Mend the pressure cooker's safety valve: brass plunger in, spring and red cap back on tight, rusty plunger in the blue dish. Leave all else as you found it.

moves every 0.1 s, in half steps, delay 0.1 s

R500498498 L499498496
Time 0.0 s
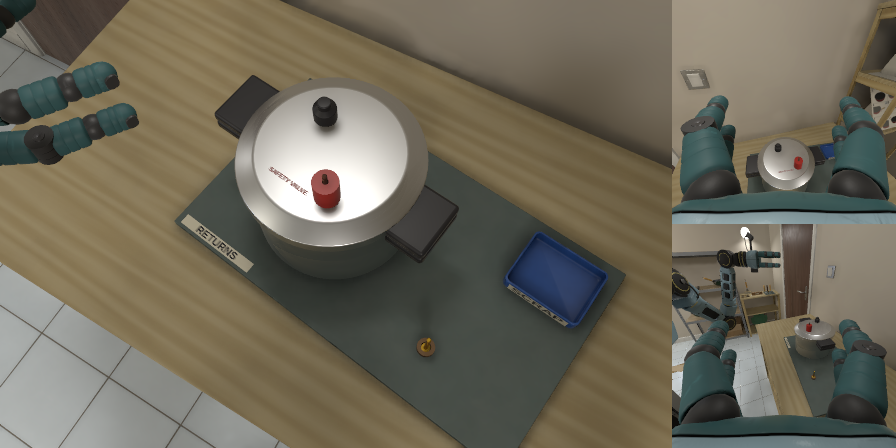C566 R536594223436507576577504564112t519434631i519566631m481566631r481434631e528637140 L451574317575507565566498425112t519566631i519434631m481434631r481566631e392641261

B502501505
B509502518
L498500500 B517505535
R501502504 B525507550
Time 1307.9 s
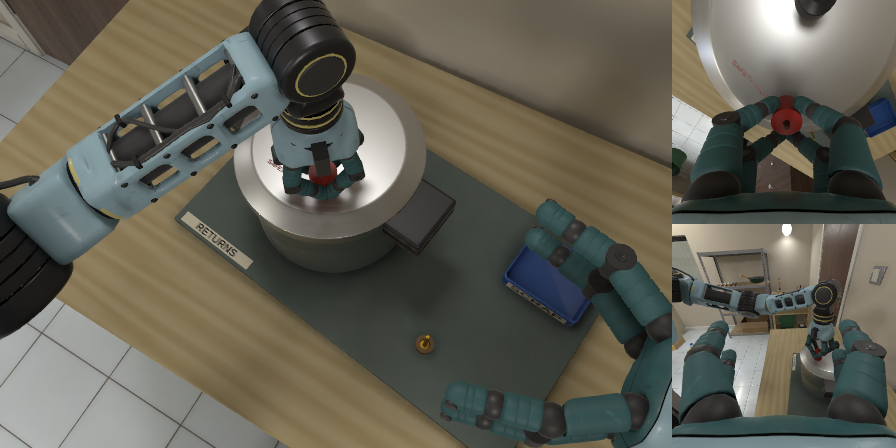C566 R522593277414507551551504586112t519434631i519566631m481566631r481434631e542637195 L488650331500600500598500520015t519518630i519487631m481498629r481507630e424611292

hold
Lm500497500r500504500
Lt500497500m500497500
Lt500495500
hold
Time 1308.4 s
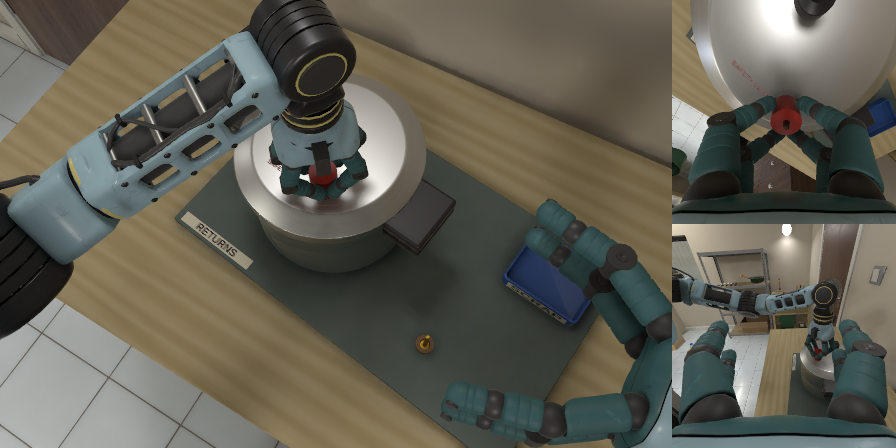C566 R522593277414507551551504586112t519434631i519566631m481566631r481434631e542637195 L488649331500600500598500520019t519519630i519484631m481494629r481510630e424611292

Lm500499501r500501501
hold
Lt499501500i500505500m500500502r500498501
Lm500501502r500497501
Li500505500m500502501r500496500
Lt500501501i500500499r500495500
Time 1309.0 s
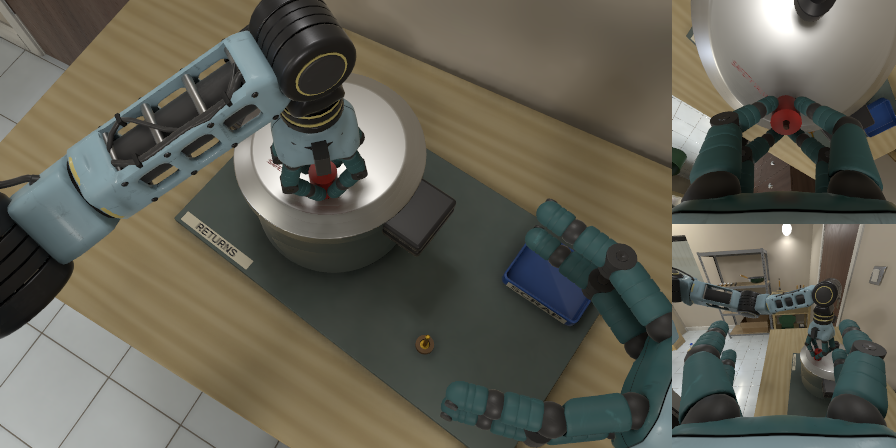C566 R522593277414507551551504586112t519434631i519566631m481566631r481434631e542637195 L488649331500600500598500520015t518518631i519487632m481494631r481510632e424611292

Li500502499r500498499
Lt500495499i500509497m500507497r500492497
Lt500491497i500515494m500513494r500486493
Lt500492497m500512494
Lt500493497m500512494r500486493
Lt500492497i500515494m500509496r500489495
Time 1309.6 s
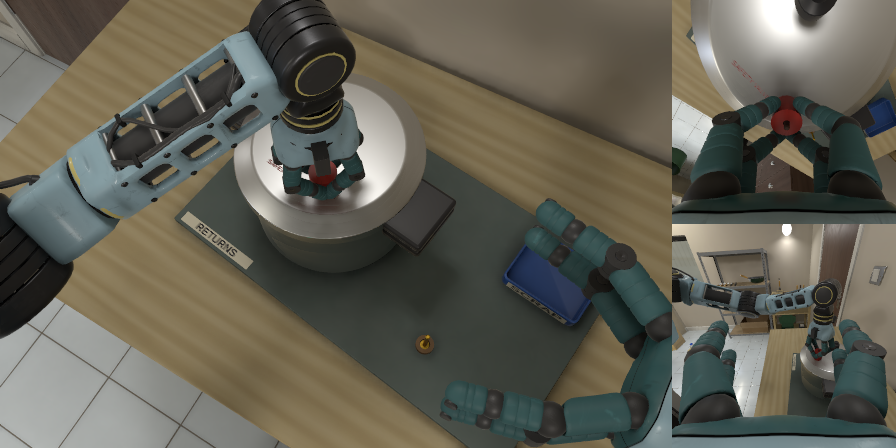C566 R522593277414507551551504586112t519434631i519566631m481566631r481434631e542637195 L488650331500600500598500520010t519516630i519489631m481499629r481505631e424611292

Lt500491497i500516493m500511494r500487494
Lt500490497i500518492m500513493r500485493
Lt500490496m500514492r500484491
Li500518491r500484491
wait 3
Lt500495498i500509496m500507496r500492496
Lt500500501i500499500m500499500r500499500
Lt500502500i500498500m500498500r500502500
Lt500504500i500496500m500496500r500505500
hold
Lm500496500r500504500
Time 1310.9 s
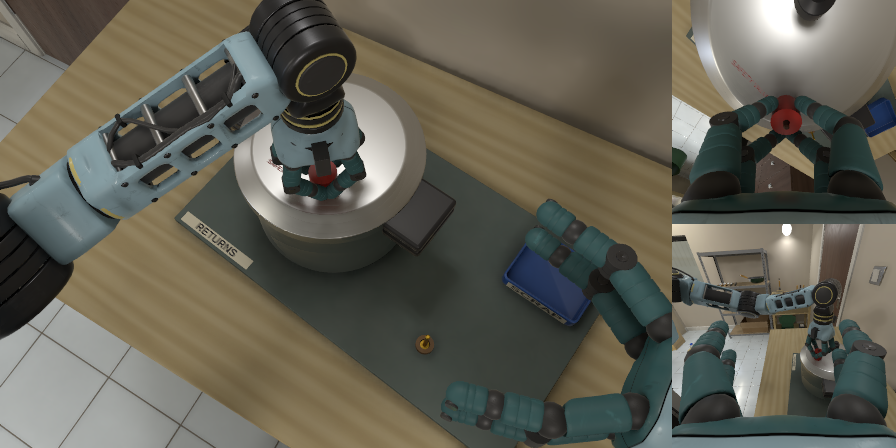C566 R522593277414507551551504586112t519434631i519566631m481566631r481434631e542637195 L488649331500600500598500520018t519520630i519485631m481496629r481509630e424611292

Lt500499500r500503500
Lt500495499
Lt500495500
Lt500497500
Lt500498500
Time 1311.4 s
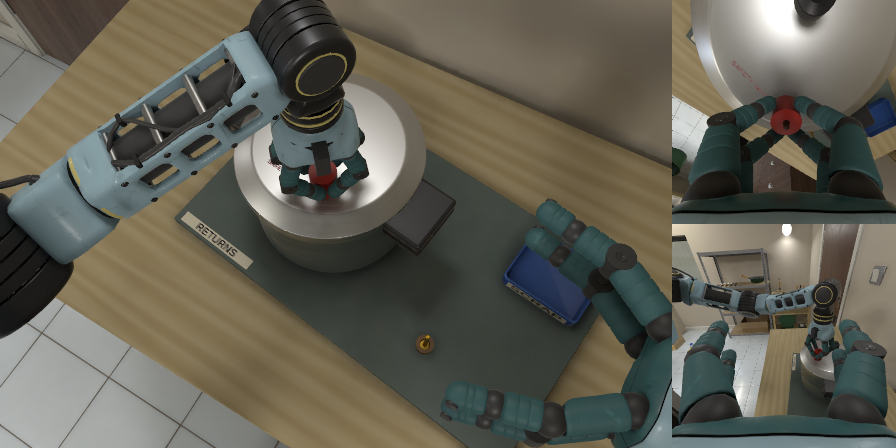C566 R522593277414507551551504586112t519434631i519566631m481566631r481434631e542637195 L488649331500600500598500520016t519517630i519485631m481494629r481511630e424611292

hold
Lt499501501i500505500m500501502r500498501
hold
Lm500502501r500497501
Li500499500r500496500
Lr500495500
Lt500498499i500502499r500498499
Lt500494498i500510497m500508497r500492496
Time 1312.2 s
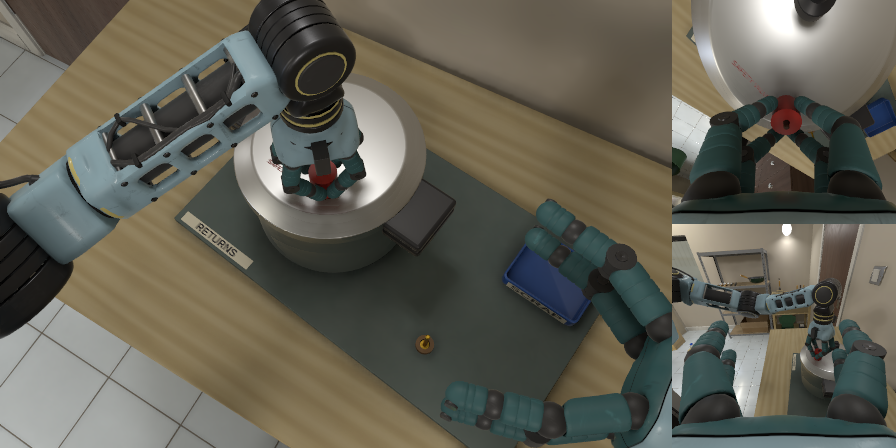C566 R522593277414507551551504586112t519434631i519566631m481566631r481434631e542637195 L488649331500600500598500520014t519517631i519487631m481495631r481509631e424611292

Lt500490497i500516494m500514493r500486493
Lt500490496i500516493m500515492r500484492
Lt500492497i500513495m500510495r500489495
Lt500491497i500514494m500510495r500489495
Lt500493498i500512495m500508496r500491496
hold
Lt499492497i500513494m500509495r500490495
Lt499491497i500515494m500511494r500488494
Lt499490496i500517492m500512493r500487493
Lt500493498i500512495m500508496r500491496
hold
Lt500495499i500509497m500506497r500493497
Lt500498499i500503499m500502499r500498499
Lt500501500i500499500m500499500r500501500
Lt500503500i500497500m500497500r500503500
Lt500504500i500496500m500495500r500505500
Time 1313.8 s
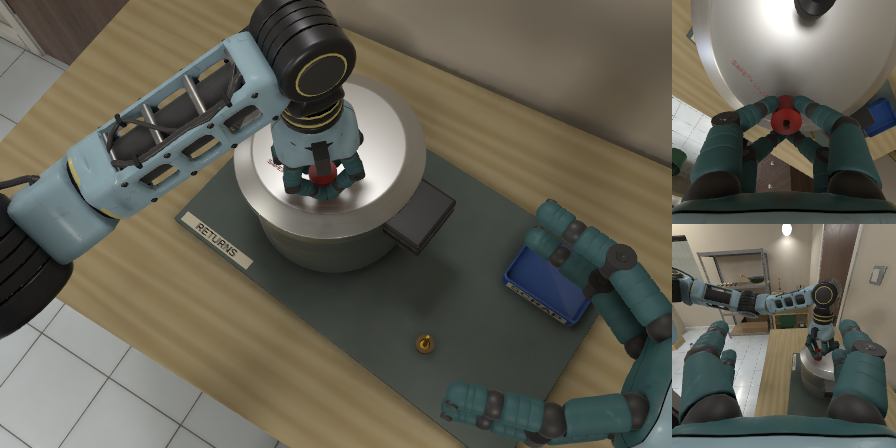C566 R522593277414507551551504586112t519434631i519566631m481566631r481434631e542637195 L488649331500600500598500520015t519518631i519487631m481498630r481507630e424611292

Lm500496500
hold
Lt500498500m500498500
Lt500496500m500498500r500502500
hold
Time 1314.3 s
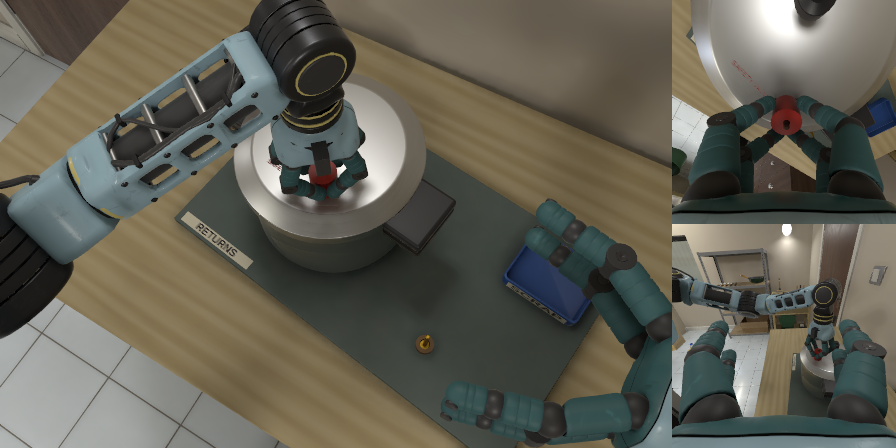C566 R522593277414507551551504586112t519434631i519566631m481566631r481434631e542637196 L488649331500600500598500520020t519519631i519484631m481494630r481510630e424611292

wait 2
Lt499500500i500506500m500501502r500498501
hold
Li500506500m500502501r500497501
Li500501499m500502500r500495500
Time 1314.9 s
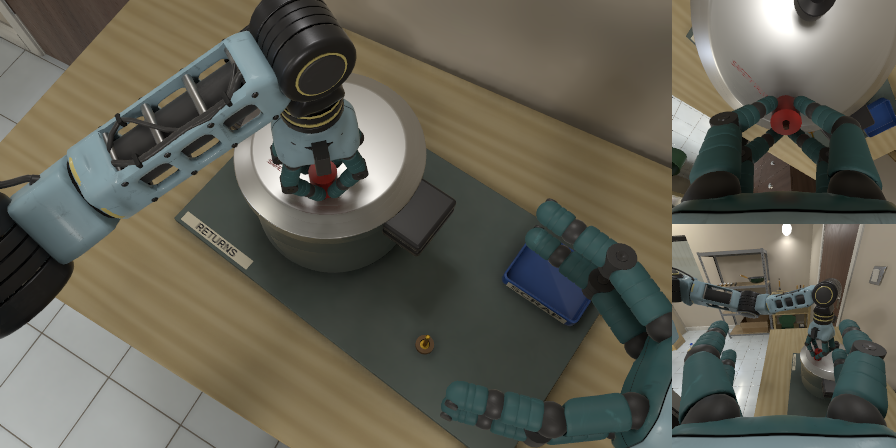C566 R522593277414507551551504586112t519434631i519566631m481566631r481434631e542637195 L488649331500600500598500520015t519518631i519487632m481494631r481510631e424611292

Li500500499m500502500r500494500
Lt500497499i500506498m500503499r500496498
Lt500493497i500513495m500510495r500491495
Lt500491497i500516494m500513493r500488493
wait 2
Li500514494m500509496
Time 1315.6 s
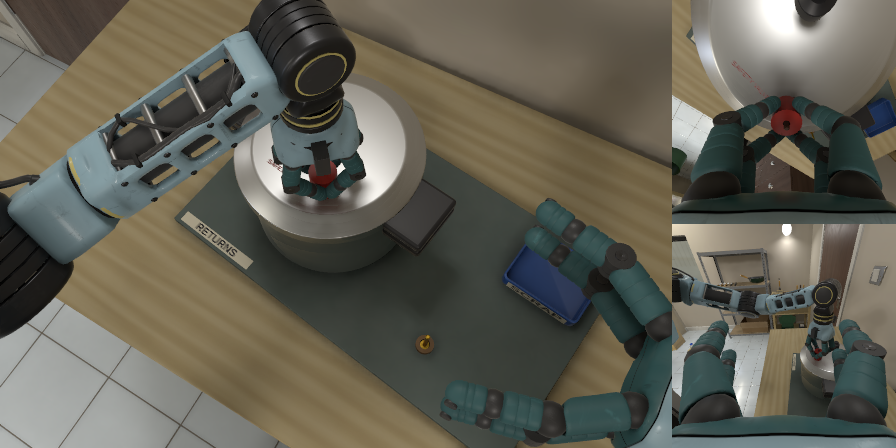C566 R522593277414507551551504586112t519434631i519566631m481566631r481434631e542637195 L488650331500600500598500520011t519516630i519489631m481499629r481506630e424611292

Lt500494498i500510496m500505498r500493497
Lt500498499i500504498m500501499r500498499
Lt500501500i500499500m500499500r500501500
Lt500503500i500497500m500497500r500503500
Lt500504500i500497500m500496500r500504500
hold
Li500498500r500503500
Lt500497500m500498500
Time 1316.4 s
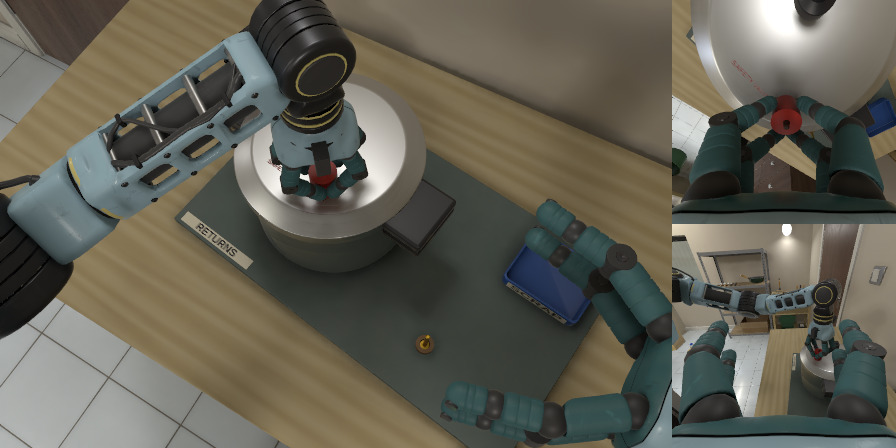C566 R522593277414507551551504586112t519434631i519566631m481566631r481434631e542637195 L488649331500600500598500520020t519521630i519485631m481494629r481510630e424611292

Lt500495500r500502500
Lt500496500
Lm500499500
hold
Lt499501501i500506500m500501502r500499502
hold
Lt500501500i500506500r500497501
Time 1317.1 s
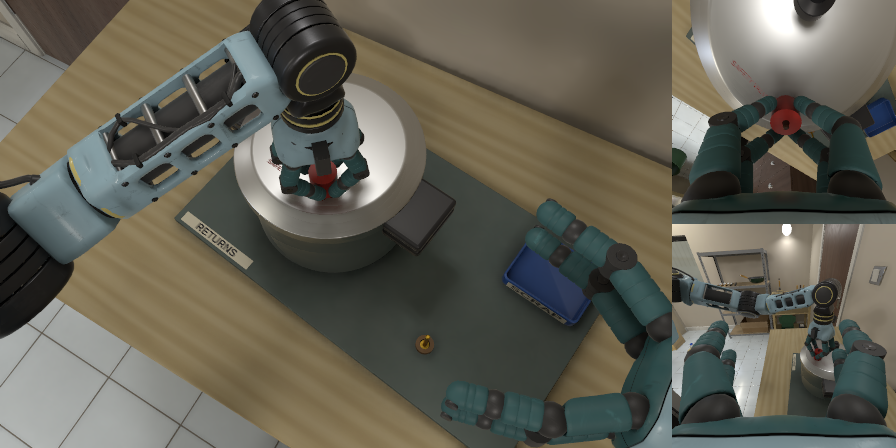C566 R522593277414507551551504586112t519434631i519566631m481566631r481434631e542637195 L488649331500600500598500520015t519518631i519487632m481494631r481511631e424611292

Li500500499m500502501r500495500
Lr500494499
Lt500498500i500504499m500501500r500497499
Lt500494498i500512496m500508496r500492496
Lt500490496i500518493m500514492r500485492
Lt500490496i500518492m500515492r500484492
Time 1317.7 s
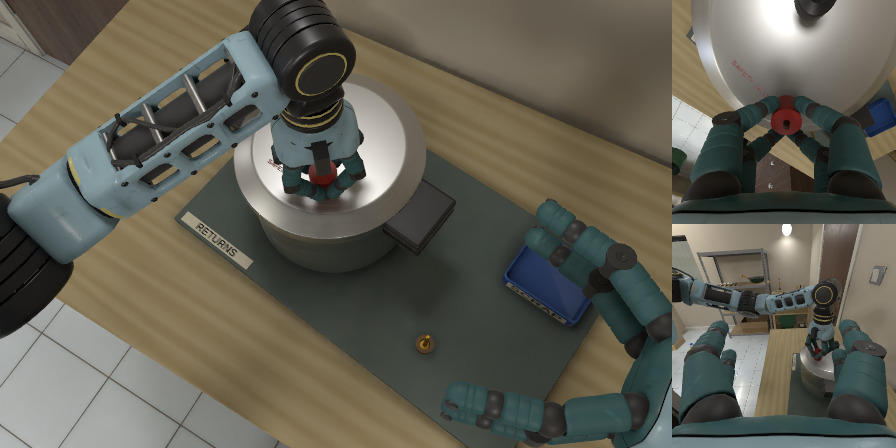C566 R522593277414507551551504586112t519434631i519566631m481566631r481434631e542637195 L488650331500600500598500520011t519516630i519489631m481496631r481508631e424611292

Lt500493498i500514494m500511494r500488494
Lt499493498i500515493
Lt499494498i500514494
hold
Lt500492497i500515493m500509495r500489495
Lt500491497i500517492m500511494r500487494
Lt500490497i500519491m500513493r500486493
Lr500486492
Lt500495498i500510496m500507496r500493496
Lt500501500i500499500m500499500r500499500
Lt500503500i500498500m500497500r500502500
Lt500504500i500496500m500495500r500504500
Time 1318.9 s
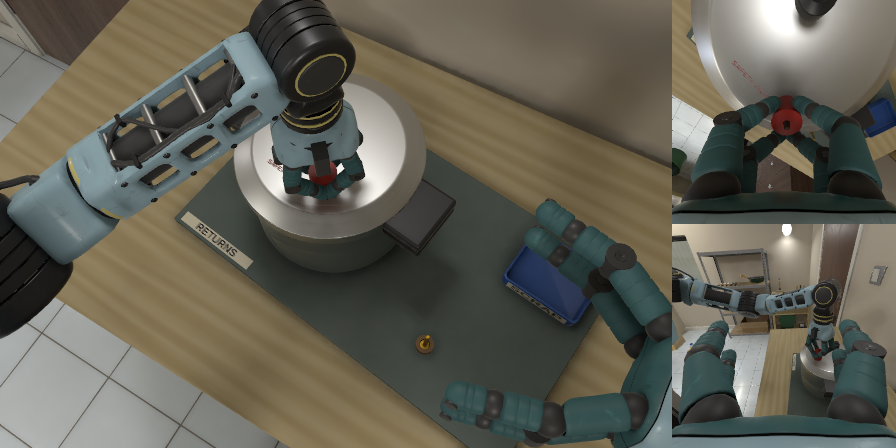C566 R522593277414507551551504586112t519434631i519566631m481566631r481434631e542637195 L488650331500600500598500520013t519517630i519488632m481498630r481506630e424611292

Lr500504500
Lr500504500
Lt500498500m500497500r500503500
Lt500496500m500499500
Lt500496500m500499500
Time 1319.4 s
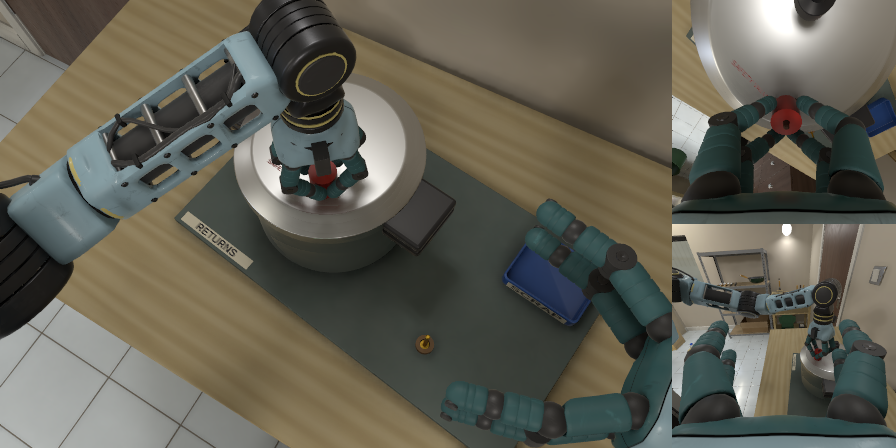C566 R522593277414507551551504586112t519434631i519566631m481566631r481434631e542637195 L488649331500600500598500520018t519519630i519485631m481494629r481510630e424611292

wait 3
Lt499501501i500506500m500501502r500498502
hold
Lt499501500i500506500r500497501
Li500500499m500502501r500494500
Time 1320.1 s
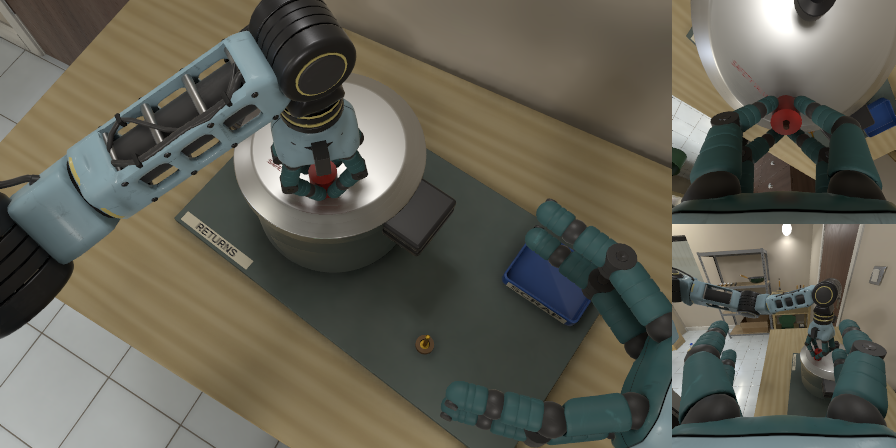C566 R522593277414507551551504586112t519434631i519566631m481566631r481434631e542637195 L488649331500600500598500520015t519518632i519487632m481494631r481510632e424611292

Lt500496499i500506498m500503499r500495498
Lt500491497i500513494m500510495r500489494
Lt500490497i500516493m500512493r500487493
Lm500511494
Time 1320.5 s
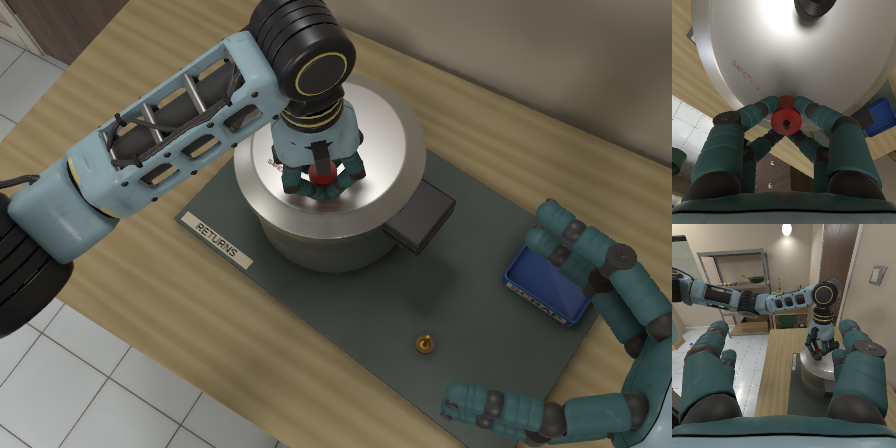C566 R522594277414507551551504586112t519434631i519566631m481566631r481434631e542637195 L488650331500600500598500520011t519516631i519489631m481497630r481506630e424611292

Lm500508496r500490496
Lr500492496
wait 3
Lt500494498i500511495m500505497r500494497
Lt500498499i500504498m500502499r500498499
Lt500501500i500499500m500499500r500501500
Lt500503500i500497500m500497500r500503500
Lt500504500i500496500m500496500r500504500
hold
Lm500497500r500503500
Lt500498500
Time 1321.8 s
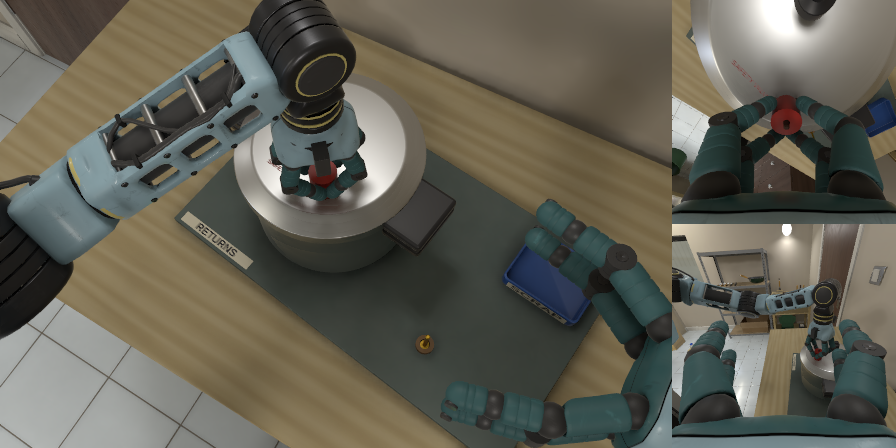C566 R522593277414507551551504586112t519434631i519566631m481566631r481434631e542637195 L488649331500600500598500520020t519520631i519484631m481493629r481510630e424611292

Lt500496500m500498500r500502500
Lr500502500
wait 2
Lt499501501i500506500m500501502r500499502
Lt499501500r500498501
Li500506500m500502501r500497501
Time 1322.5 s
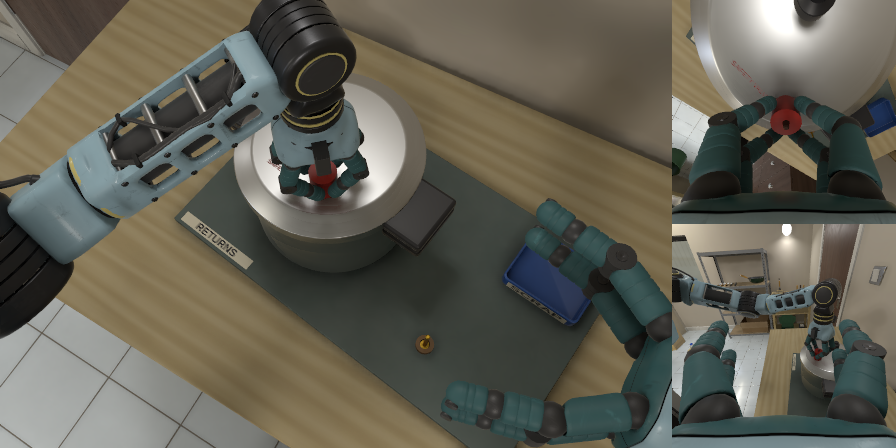C566 R522593277414507551551504586112t519434631i519566631m481566631r481434631e542637195 L488649331500600500598500520016t518518631i519487632m481493631r481511631e424611292

Li500501499m500503500r500495500
hold
Li500503499m500501500
Lt500495499i500510497m500507497r500493497
Lt500491497i500517493m500513493r500487493
Lt500490496i500518492m500515492r500485492
Lt500493497i500514494m500511494r500488494
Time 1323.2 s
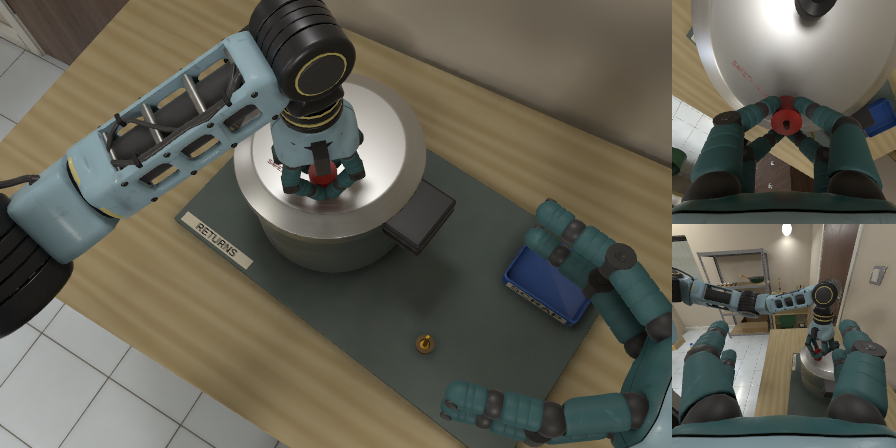C566 R522593277414507551551504586112t519434631i519566631m481566631r481434631e542637195 L488650331500600500598500520011t518516630i519489631m481498629r481506630e424611292

Li500515493m500507496
Li500514494m500505497r500492496
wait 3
Lt500495499i500511496m500504498r500494498
Lt500498499i500504498m500502499r500498499
Lt500501500i500499500m500499500r500501500
Lt500503500i500497500m500497500r500503500
Lt500503500i500497500m500497500r500503500
hold
Lm500498500
Lt500497500r500502500
Lt500495500m500499500
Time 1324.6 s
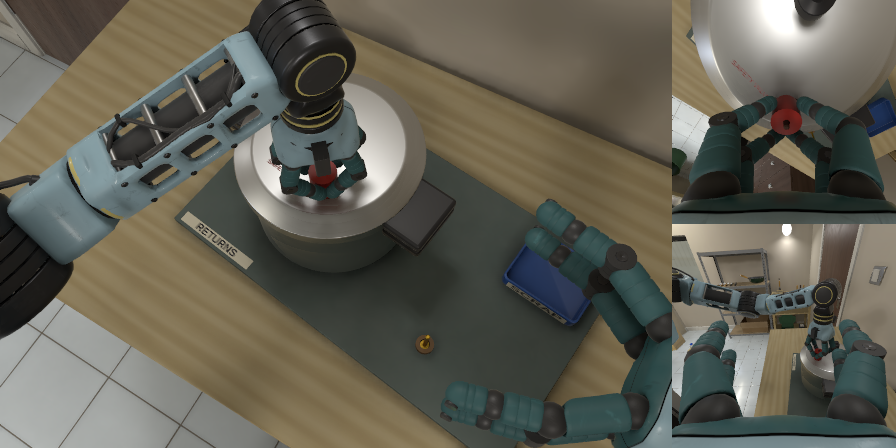C566 R522593277414507551551504586112t519434631i519566631m481566631r481434631e542637195 L488649331500600500598500520019t519520630i519485631m481495629r481509630e424611292

Lm500499500
hold
Lt500497500
Lt500501501i500506500m500500502r500498501
L496500500t500501500m500501502
Lt500501500i500501500r500497501
Li500500499m500502501r500495500
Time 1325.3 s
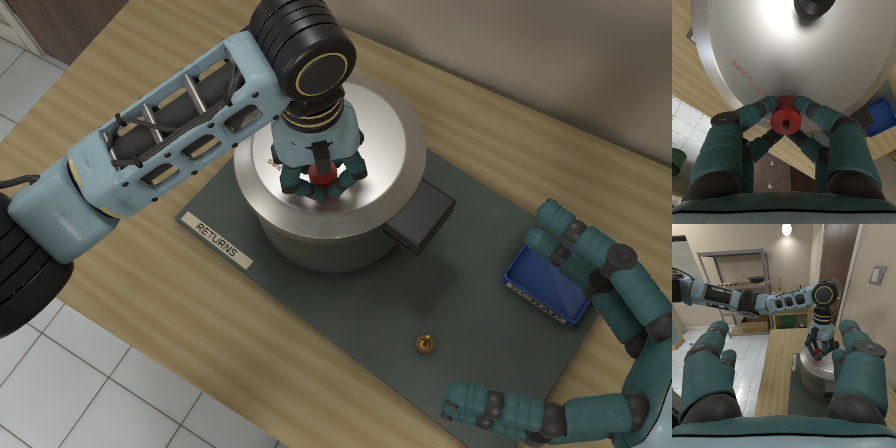C566 R522593277414507551551504586112t519434631i519566631m481566631r481434631e542637195 L488649331500600500598500520015t519518631i519487632m481494631r481509631e424611292

Lt500496499i500507497m500503498r500496498
Lt500492498i500514495m500510495r500490495
Lt500488496i500520491m500516491r500484491
Lt500489496i500520491m500516491r500483491
Lt500491496i500517492m500511494r500487493
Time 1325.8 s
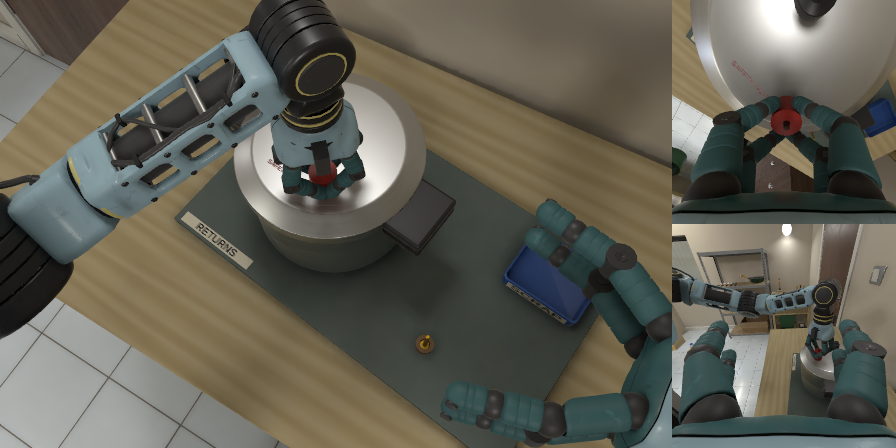C566 R522593277414507551551504586112t519434631i519566631m481566631r481434631e542637196 L488650331500600500598500520010t519515630i519489631m481499629r481505630e424611292

Lt499490496i500518492m500511494r500487493
Li500519491m500512493r500486492
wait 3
Lt500492497i500514494m500509495r500489495
Lt500497499i500505498m500503498r500497498
Lt500501500i500499500m500499500r500502500
Lt500503500i500497500m500497500r500503500
Lt500504500i500496500m500496500r500504500
hold
Lm500496500r500504500
Lt500498500
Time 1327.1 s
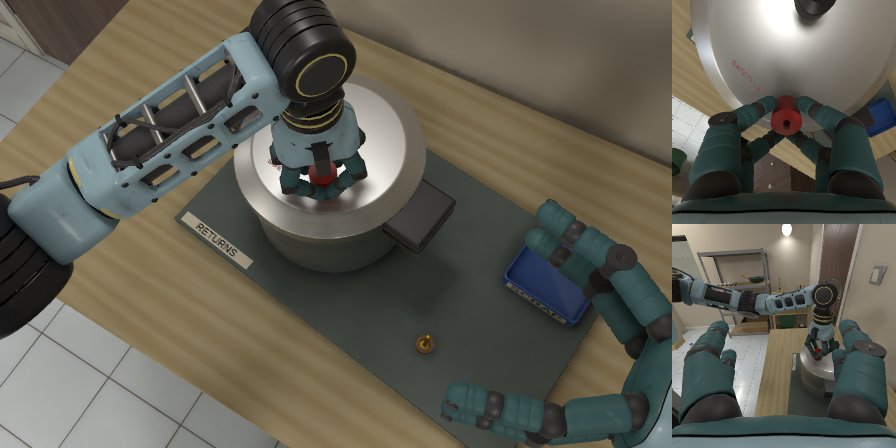C566 R522593277414507551551504586112t519434631i519566631m481566631r481434631e542637196 L488650331500600500598500520020t519520630i519484631m481494629r481509629e424611292

Lt500496500
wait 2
Lt500498500m500500501r500501501
Lt499501501i500506500m500499503r500500503
Lm500500502r500499502
Lm500502501r500498501
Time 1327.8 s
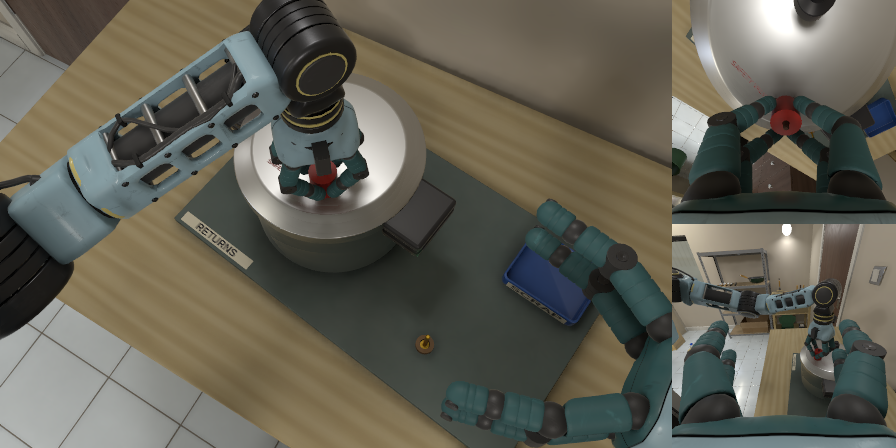C566 R522593277414507551551504586112t519434631i519566631m481566631r481434631e542637195 L488649331500600500598500520015t519518631i519486632m481493630r481510630e424611292

Li500500499m500503500r500495500
hold
Lt500496499i500506498m500502499r500497499
Lt500492497i500514495m500509495r500491495
Lt500488496i500520492m500515492r500485492
Lt500490496i500517492
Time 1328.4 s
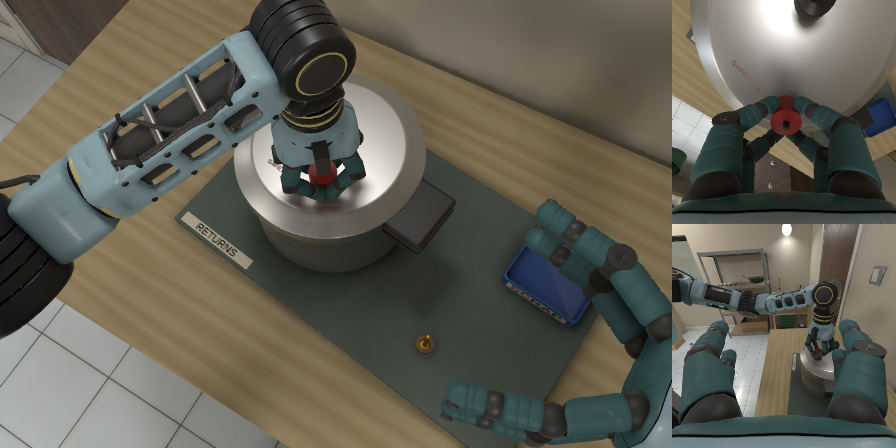C566 R522593277414507551551504586112t519434631i519566631m481566631r481434631e542637196 L488650332500600500598500520011t518516631i519489631m481495630r481507631e424611292

Lt500492497i500514494m500510495r500489494
Lt500491497i500515494r500490495
Lt500490496i500517492m500509495r500489494
Lt500489496i500519491m500511494r500487493
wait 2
Lr500488494
Lt500492497i500514494m500509495r500490495
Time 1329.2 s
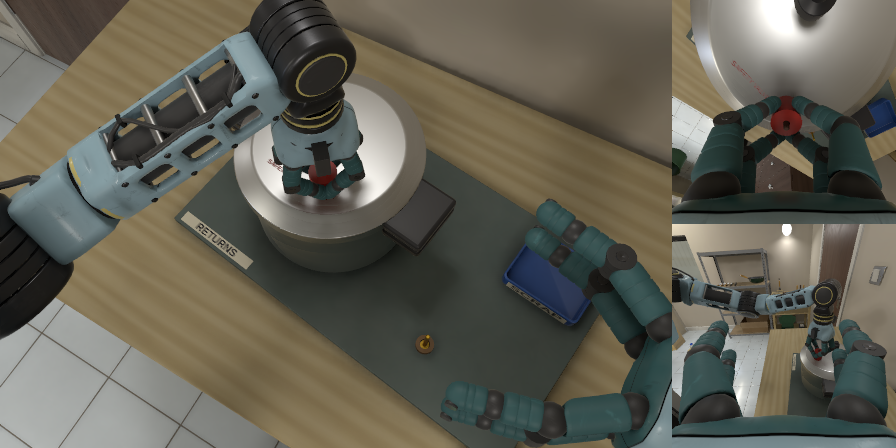C566 R522593277414507551551504586112t519434631i519566631m481566631r481434631e542637195 L488650331500600500598500520010t519516630i519489631m481499629r481505630e424611292

Lt500497499i500505498m500503498r500496498
Lt500501500i500499500m500499500r500501500
Lt500503500i500497500m500497500r500503500
Lt500504500i500496500m500496500r500504500
hold
Lm500497500r500503500
Lt500498500m500497500r500503500
Lt500496500m500498500
hold
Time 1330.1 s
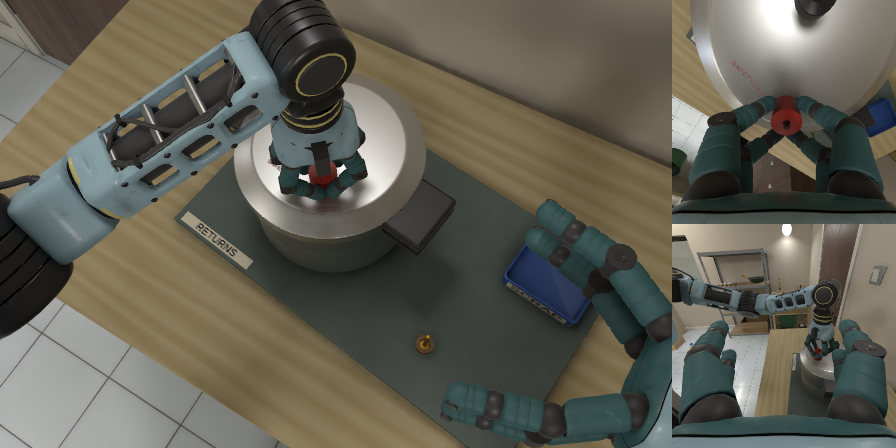C566 R522593277414507551551504586112t519434631i519566631m481566631r481434631e542637196 L488650331500600500598500520019t519519631i519484631m481493629r481509629e424611292

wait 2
Lt499500500i500506500m500499502r500500502
Lt499501500m500500502r500499502
Li500506500
Li500500499m500503501r500496500
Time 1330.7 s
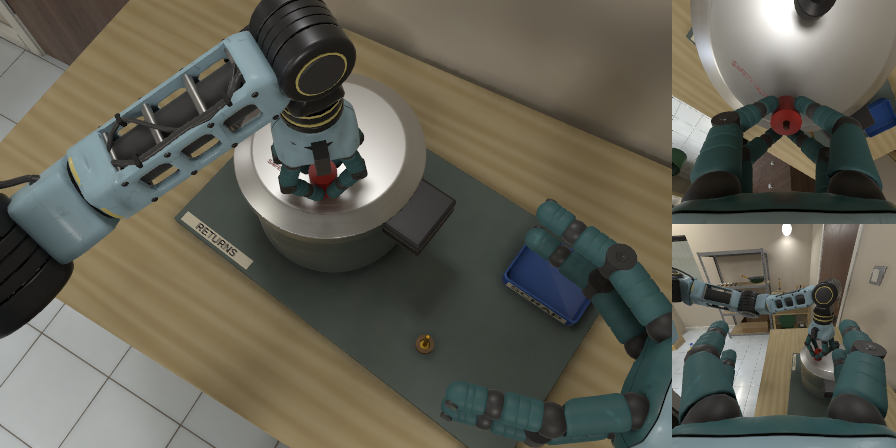C566 R522593277414507551551504586112t519434631i519566631m481566631r481434631e542637195 L488649331500600500598500520015t518519631i519487632m481492631r481509631e424611292

Li500500499m500504501r500495500
Lt500498499i500506498m500501499r500497499
Lt500494498i500514495m500507496r500492496
Lt500490496i500520492m500514492r500486492
Lt500493498i500515494m500511494r500489494
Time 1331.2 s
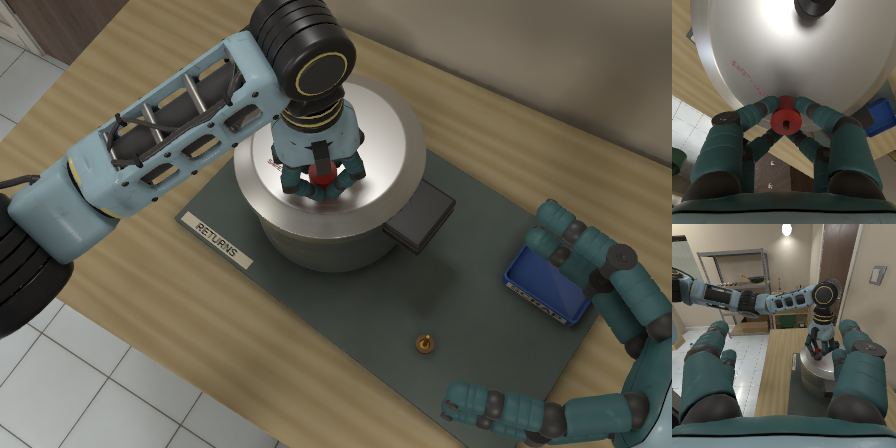C566 R522593277414507551551504586112t519434631i519566631m481566631r481434631e542637196 L488650331500600500598500520012t518517630i519489631m481494630r481508631e424611292

Lm500509495
Lt500493498i500514494m500506497r500490495
Lt500491497i500516493m500508496r500488494
Lt500490496i500518491m500509495r500487493
Lm500510494r500486493
hold
Lm500510495
hold
Lt500495498i500509496m500505497r500494497
Lt499500500i500501500m500499500r500501500
Lt500502500i500498500m500498500r500502500
Lt500503500i500497500m500497500r500503500
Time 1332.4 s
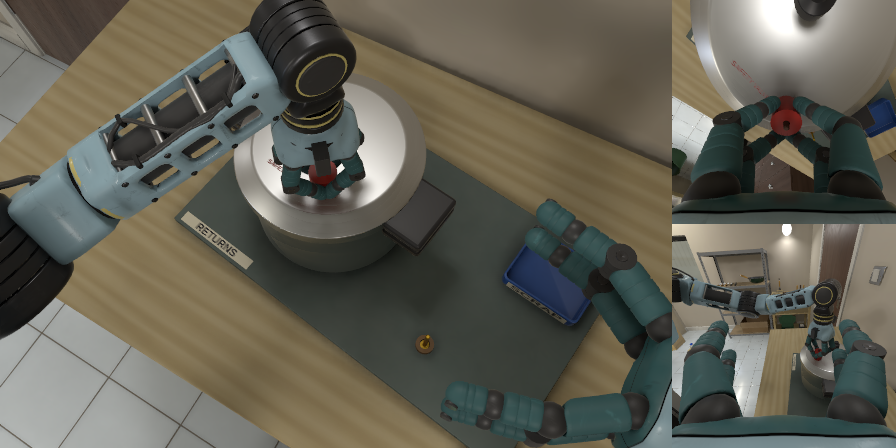C566 R522593277414507551551504586112t519434631i519566631m481566631r481434631e542637195 L488650331500600500598500520014t519518630i519488631m481496629r481506630e424611292

hold
Lm500498500r500503500
Lm500498500
L498498500m500498500
Lt500497500r500502500
Lt500495500m500500499r500501500
Lm500501500
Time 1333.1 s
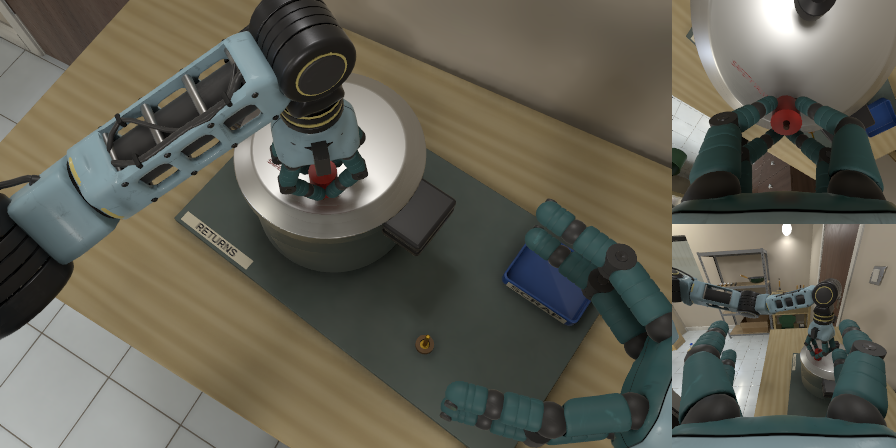C566 R522593277414507551551504586112t519434631i519566631m481566631r481434631e542637196 L488650331500600500598500520016t519518630i519486631m481493629r481509629e424611292

Lm500501500
Lt500503501i500506500m500499503r500500502
Lm500500503
Li500501500m500501502r500499502
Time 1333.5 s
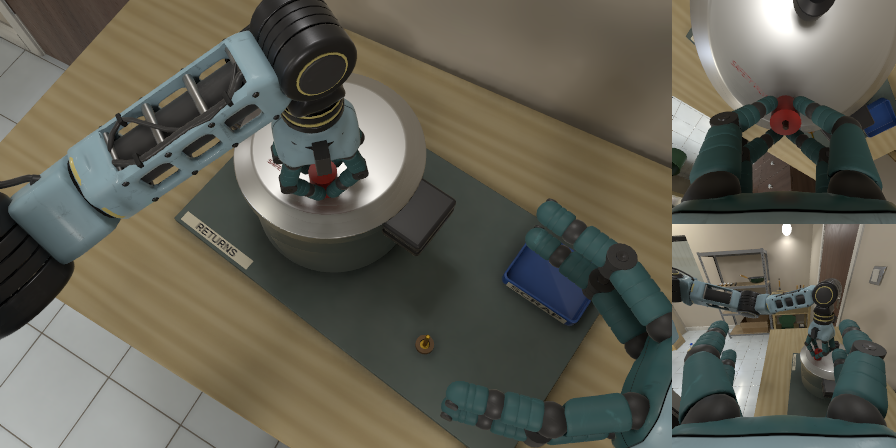C566 R522593277414507551551504586112t519434631i519566631m481566631r481434631e542637195 L488649331500600500598500520015t519519631i519487632m481493631r481509630e424611292

Lm500503501r500496501
Lm500503500r500495500
Lt500495498i500510496m500506497r500494497
Lt500491497i500517493m500512493r500488493
Lt500488496i500522490m500518490r500483490
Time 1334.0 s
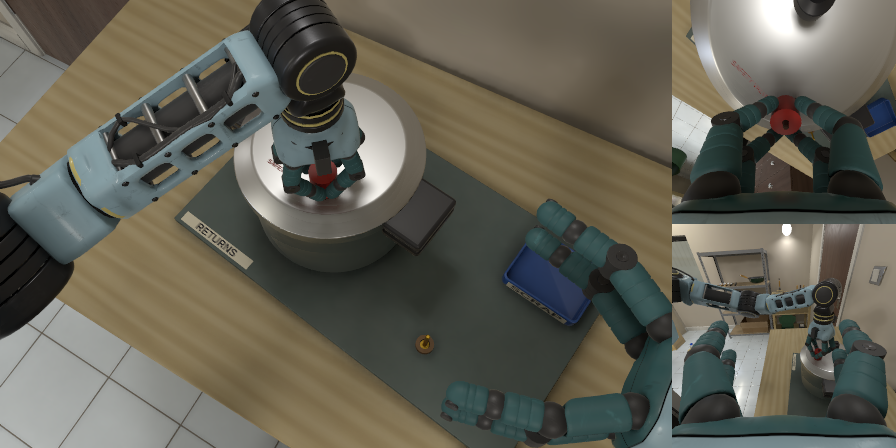C566 R522593277414507551551504586112t519434631i519566631m481566631r481434631e542637196 L488650331500600500598500520012t519517630i519488631m481495631r481507631e424611292

Li500520491
hold
Lm500510494r500488493
Lr500488494
Lt499490496
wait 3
Lt500493497i500515493m500507496r500491495
Lt500498499i500505498m500503499r500497499
Lt500501500i500499500m500499500r500501500
Lt500503500i500497500m500497500r500503500
Lt500504500i500497500m500496500r500504500
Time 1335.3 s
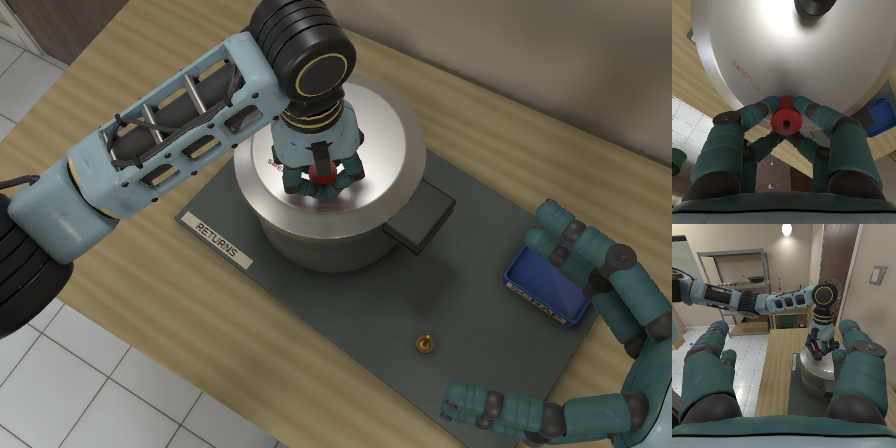C566 R522593277414507551551504586112t519434631i519566631m481566631r481434631e542637195 L488650331500600500598500520013t519517630i519488631m481498629r481505630e424611292

Lt500503500
Li500498500m500497500r500504500
Lt500497500m500497500
Lt500495500r500503500
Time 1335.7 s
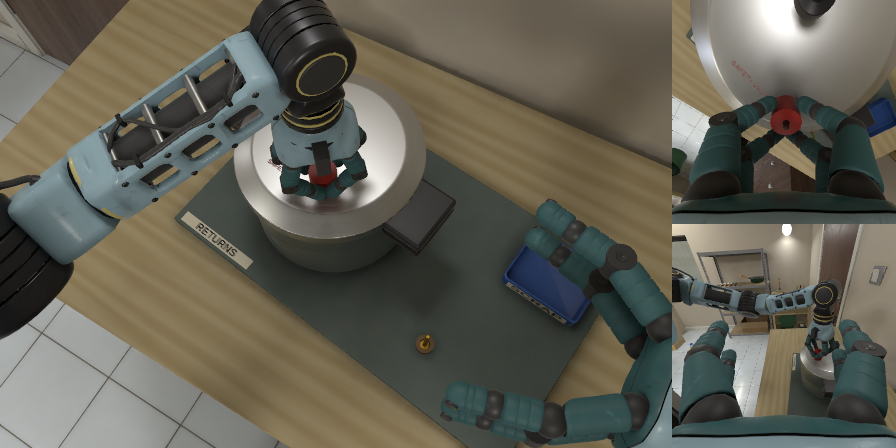C566 R522593277414507551551504586112t519434631i519566631m481566631r481434631e542637196 L488650331500600500598500520019t519520630i519485631m481494629r481509629e424611292

hold
Lt500497500
Lm500501500r500501501
Lt499502501i500506500m500501502r500500502
Lr500499502
Li500506499m500502501r500498501
